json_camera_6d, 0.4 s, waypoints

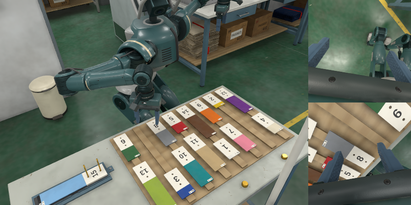R -26 70 941, 5 78 62, -98 -8 18, 66. L 388 -450 1386, 7 77 64, -47 59 -66, 110. Base. Camera 1570, -6 -77 -63
{"right": {"position": [-0.026, 0.070, 0.941], "rotation": [-0.187, 0.620, -0.762, -0.981, -0.078, 0.177], "gripper": 0.066}, "left": {"position": [0.388, -0.450, 1.386], "rotation": [0.880, 0.256, -0.400, -0.470, 0.588, -0.658], "gripper": 0.110}, "base": [0.000, 0.000, 0.000]}

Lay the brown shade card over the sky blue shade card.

{"right": {"position": [0.086, 0.016, 1.018], "rotation": [0.243, 0.606, -0.758, -0.968, 0.199, -0.151], "gripper": 0.066}, "left": {"position": [0.388, -0.450, 1.386], "rotation": [0.880, 0.256, -0.400, -0.470, 0.587, -0.658], "gripper": 0.110}, "base": [0.000, 0.000, 0.000]}
